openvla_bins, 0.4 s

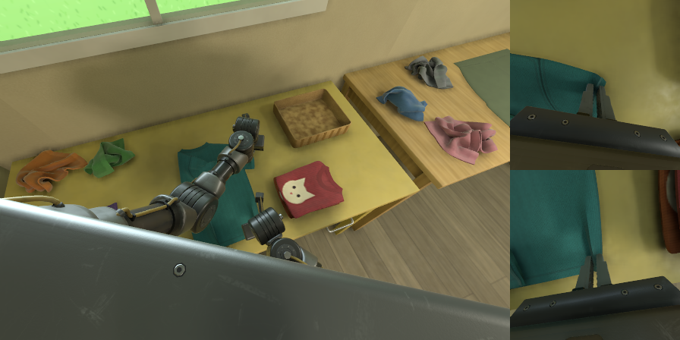R 10 197 748, -9 27 96, 94 -29 17, 8. L -19 -80 907, 3 25 97, 99 8 -5, 9. Base. Head 12 60. Camera 1563, 0 -50 -87

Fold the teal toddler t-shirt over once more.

126 129 127 128 128 128 11 125 127 128 128 127 129 13 128 128 128 128 128
